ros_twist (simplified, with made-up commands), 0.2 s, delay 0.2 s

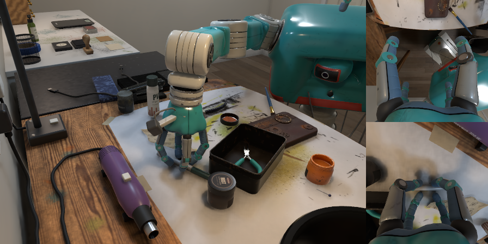R 698 -393 15, 9 -4 -99, -90 -42 -7, 33, tips 0 -21 123, 20 0 123, 0 26 124, -21 0 123. L 417 -39 277, 0 0 -100, 0 -100 0, 126, tips 0 73 123, 73 0 123, 0 -73 123, -73 0 123. Camera 1125 -276 369, -83 -22 -52, -26 96 1

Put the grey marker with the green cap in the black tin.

right_twist: {linear: {x: 0.000, y: 0.000, z: 0.000}, angular: {x: 0.00, y: 0.00, z: 0.00}}
right_gripper: {position: 0.030}
right_thumb: {thumb_x: 0.000, thumb_y: 0.008, thumb_z: 0.000}
right_index: {index_x: -0.010, index_y: 0.000, index_z: 0.000}
right_middle: {middle_x: 0.000, middle_y: -0.023, middle_z: -0.006}
right_ring: {ring_x: 0.006, ring_y: 0.000, ring_z: 0.000}
left_twist: {linear: {x: 0.000, y: 0.000, z: 0.000}, angular: {x: 0.00, y: 0.00, z: 0.00}}
left_gripper: {position: 0.126}
left_thumb: {thumb_x: 0.000, thumb_y: 0.000, thumb_z: 0.000}
left_index: {index_x: 0.000, index_y: 0.000, index_z: 0.000}
left_middle: {middle_x: 0.000, middle_y: 0.000, middle_z: 0.000}
left_ring: {ring_x: 0.000, ring_y: 0.000, ring_z: 0.000}
